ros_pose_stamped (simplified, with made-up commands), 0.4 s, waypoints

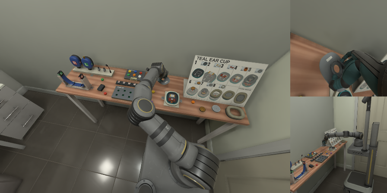R 591 153 851, 1 1 -100, 84 -54 0, 26, tips 13 14 91, 13 68 91, 5 38 53. Base. Camera 9 173 1475, 54 10 -83, 19 -98 0
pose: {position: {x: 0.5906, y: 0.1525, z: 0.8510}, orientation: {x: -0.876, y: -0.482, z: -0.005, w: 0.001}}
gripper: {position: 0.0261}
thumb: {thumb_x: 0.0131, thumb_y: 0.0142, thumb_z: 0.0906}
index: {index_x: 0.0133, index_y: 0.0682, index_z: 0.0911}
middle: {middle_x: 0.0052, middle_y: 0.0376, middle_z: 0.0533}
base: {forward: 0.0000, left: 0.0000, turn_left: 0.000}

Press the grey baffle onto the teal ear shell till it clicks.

pose: {position: {x: 0.5219, y: 0.0942, z: 0.8520}, orientation: {x: -0.974, y: -0.226, z: 0.000, w: 0.001}}
gripper: {position: 0.0110}
thumb: {thumb_x: 0.0140, thumb_y: 0.0264, thumb_z: 0.0874}
index: {index_x: 0.0149, index_y: 0.0563, index_z: 0.0884}
middle: {middle_x: 0.0052, middle_y: 0.0377, middle_z: 0.0533}
base: {forward: 0.0000, left: -0.0001, turn_left: 0.000}
